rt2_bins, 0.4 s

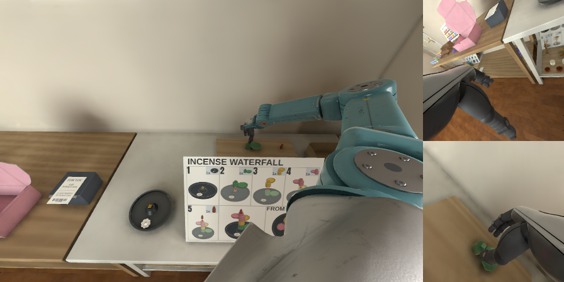R 417 -629 94, -2 -1 -100, 75 -66 0, 42, tips 15 18 124, 24 75 125, 6 75 125. L 264 312 65, -6 0 -100, -100 0 6, 96, tips 15 12 123, 21 -106 124, 4 -106 125. Base. Head -45 42. Camera 117 -60 619, 52 -53 -67, -71 -70 0

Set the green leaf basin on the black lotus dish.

0 127 123 119 128 128 128 143 128 128 128 128 128 128 128 128 128 128 128 128 128 128 128 0 128 128 128 128 128 128 128 128 128 128 128 128 128 128
